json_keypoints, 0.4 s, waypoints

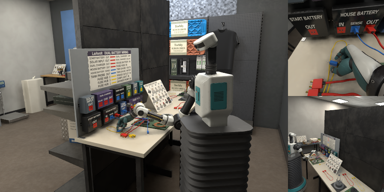R 574 -309 871, 41 47 -78, 66 -74 -10, 18, tips 14 24 125, 15 70 126, 6 44 74, -10 40 66, -21 39 60. Base. Camera 481 1209 1453, -6 -98 -21, -100 7 -2
{"arm": {"points": [524.6, -366.1, 964.1, 561.8, -295.1, 872.7, 587.0, -323.6, 868.9], "thumb": [14.4, 23.6, 124.8], "index": [15.0, 69.8, 125.5], "middle": [6.3, 43.8, 74.2], "ring": [-10.0, 40.0, 66.1], "little": [-21.4, 39.4, 59.8]}, "base": [0.0, 0.0, 0.000]}

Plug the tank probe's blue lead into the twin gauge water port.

{"arm": {"points": [524.4, -365.4, 958.9, 561.8, -294.6, 867.5, 586.9, -322.9, 863.7], "thumb": [14.6, 23.7, 124.8], "index": [14.9, 69.5, 125.5], "middle": [6.3, 43.1, 73.4], "little": [-20.7, 39.5, 59.1]}, "base": [0.1, 0.0, 0.000]}
